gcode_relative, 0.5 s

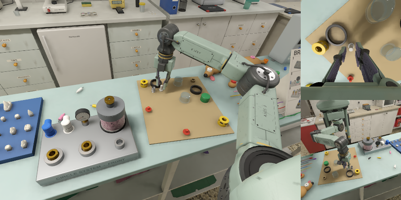R 789 -9 53, 0 0 -100, -64 -77 0, 26. Base. Camera 192 255 558, 68 -24 -69, -28 -96 5

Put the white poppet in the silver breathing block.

G91 G1 X0.2 Y-0.1 Z-2.9 A0.0 B0.0 C0.0 S8.9
